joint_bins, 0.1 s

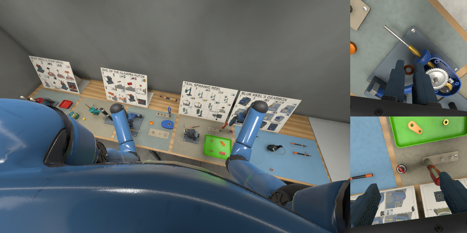R joints 16 16 94 0 -110 -16, 510 -341 204, 0 0 -100, 0 100 0, 94. L joints 35 2 97 1 -99 -5, 384 428 123, 0 -1 -100, -50 86 -1, 17. Torso joints 830. Base. Camera 94 14 936, 47 10 -88, 21 -98 0

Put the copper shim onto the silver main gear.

128 128 128 128 128 128 255 136 134 119 128 131 120 33 128 128 128 128
